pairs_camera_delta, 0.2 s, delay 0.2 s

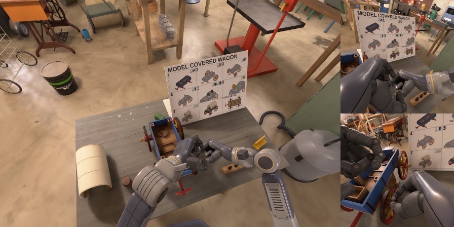R 108 175 654, -74 57 36, -32 -76 56, 0, tips 15 34 124, 16 55 125, 7 45 63, -10 42 56, -22 42 51. L 116 139 559, 75 35 56, 6 81 -58, 20, tips 16 -22 107, 17 -71 108, 6 -43 74, -10 -40 66, -22 -39 60. Base. Camera 731, 2 -58 -81

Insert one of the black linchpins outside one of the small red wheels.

R: position x=-1 y=+1 z=+2 rotation rx=+0.0 ry=+0.1 rz=-0.1 grip=-1 thumb thumb_x=+3 thumb_y=+24 thumb_z=-10 index index_x=+5 index_y=-23 index_z=-11 middle middle_x=+0 middle_y=+0 middle_z=+0 ring ring_x=+0 ring_y=+0 ring_z=+0 little little_x=+0 little_y=+0 little_z=+0 | L: grip=-1 thumb thumb_x=+0 thumb_y=+0 thumb_z=+0 index index_x=+0 index_y=+0 index_z=+0 middle middle_x=+0 middle_y=+0 middle_z=+0 ring ring_x=+0 ring_y=+0 ring_z=+0 little little_x=+1 little_y=+0 little_z=+0 | base forward=+0 left=+0 turn_left=+0.0
